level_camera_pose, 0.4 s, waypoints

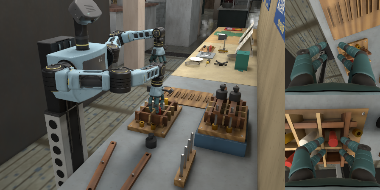R 77 602 1222, 0 100 -2, -39 -2 -92, 39, tips 18 -27 131, 19 27 131, -19 26 131, -19 -26 131. L 103 476 1589, 0 100 0, 73 0 -69, 28, tips 18 22 131, 19 -22 131, -19 -22 131, -19 21 131. Base. Camera 693, 0 39 92, 100 0 0
R519650556500600498461498408039t500500500i500500500m500500500r500500500 L526619647500600500573500431028t500500500i500500500m500500500r500500500 B500500500

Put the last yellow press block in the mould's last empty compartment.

R518641548500600497459498409038t500499500r500500499
